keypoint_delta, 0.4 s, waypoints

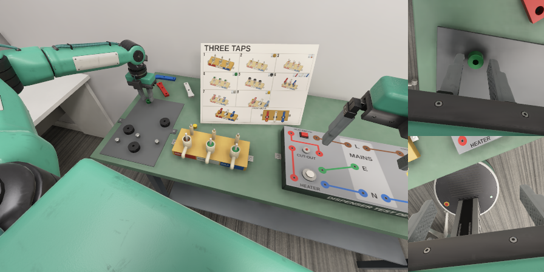R 286 253 167, 0 100 0, 90 0 -43, 110. L -261 513 620, 1 100 0, 97 -1 -25, 31. Base. Head 25 52. Camera 541, 0 79 61, 100 0 0

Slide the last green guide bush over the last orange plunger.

R500500500500500500500500500 L500510500 B500500500
